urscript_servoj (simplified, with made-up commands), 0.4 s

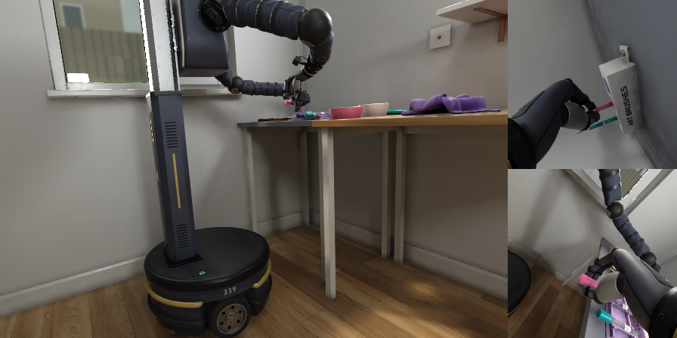R joints 48 54 -65 111 113 -55 -66, 389 -93 869, -5 32 -95, -18 93 32, 15, tips 15 30 125, 24 58 126, 6 60 125, -10 43 56, -22 42 51. L joints 51 22 -55 56 -26 -60 13, 755 367 864, 25 91 -34, -97 25 -4, 0, tips 15 -39 124, 17 -51 125, 7 -44 68, -10 -41 60, -22 -40 55. Torso joints 672. Base. Camera -304 -1181 807, 41 89 -17, 90 -43 -6
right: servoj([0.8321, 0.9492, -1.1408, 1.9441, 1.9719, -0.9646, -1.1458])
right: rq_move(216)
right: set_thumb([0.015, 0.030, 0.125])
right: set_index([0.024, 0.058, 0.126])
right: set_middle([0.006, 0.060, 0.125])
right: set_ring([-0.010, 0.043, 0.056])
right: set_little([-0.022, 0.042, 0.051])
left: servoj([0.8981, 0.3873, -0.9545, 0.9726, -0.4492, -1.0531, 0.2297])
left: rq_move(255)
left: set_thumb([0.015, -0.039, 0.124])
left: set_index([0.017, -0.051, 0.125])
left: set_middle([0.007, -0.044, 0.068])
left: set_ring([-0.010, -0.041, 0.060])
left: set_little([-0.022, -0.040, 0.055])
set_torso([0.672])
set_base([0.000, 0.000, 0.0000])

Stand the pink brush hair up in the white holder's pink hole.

right: rq_move(255)
right: set_thumb([0.018, 0.043, 0.122])
right: set_index([0.022, 0.049, 0.123])
right: set_middle([0.005, 0.056, 0.124])
right: set_ring([-0.011, 0.044, 0.055])
right: set_little([-0.021, 0.041, 0.051])
left: servoj([0.8971, 0.3838, -0.9558, 0.9629, -0.4545, -1.0478, 0.2365])
left: set_thumb([0.015, -0.044, 0.123])
left: set_index([0.018, -0.047, 0.124])
left: set_little([-0.021, -0.040, 0.055])
set_base([0.000, 0.000, 0.0004])
